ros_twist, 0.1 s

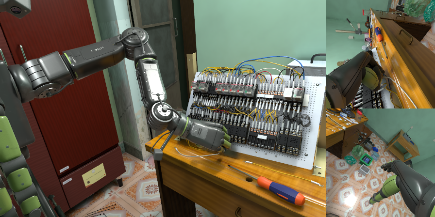R 521 32 295, 0 0 -100, 100 0 0, 96, tips 15 -12 123, 21 106 124, 4 106 125, -13 107 122, -28 104 102. L 464 532 32, 7 70 -71, -100 0 -10, 0, tips 21 -44 80, 18 -47 124, 6 -44 75, -10 -41 66, -22 -39 60. Camera 767 28 425, -68 63 -38, 71 69 -12

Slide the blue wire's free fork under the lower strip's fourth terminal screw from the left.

right_twist: {linear: {x: 0.000, y: 0.000, z: 0.000}, angular: {x: 0.00, y: 0.00, z: 0.00}}
right_gripper: {position: 0.096}
right_thumb: {thumb_x: 0.000, thumb_y: 0.000, thumb_z: 0.000}
right_index: {index_x: 0.000, index_y: 0.000, index_z: 0.000}
right_middle: {middle_x: 0.000, middle_y: 0.000, middle_z: 0.000}
right_ring: {ring_x: 0.000, ring_y: 0.000, ring_z: 0.000}
right_little: {little_x: 0.000, little_y: 0.000, little_z: 0.000}
left_twist: {linear: {x: -0.007, y: 0.021, z: -0.013}, angular: {x: 0.00, y: 0.00, z: 0.00}}
left_gripper: {position: 0.000}
left_thumb: {thumb_x: 0.000, thumb_y: 0.000, thumb_z: 0.000}
left_index: {index_x: 0.000, index_y: 0.000, index_z: 0.000}
left_middle: {middle_x: 0.000, middle_y: 0.000, middle_z: 0.000}
left_ring: {ring_x: 0.000, ring_y: 0.000, ring_z: 0.000}
left_little: {little_x: 0.000, little_y: 0.000, little_z: 0.000}
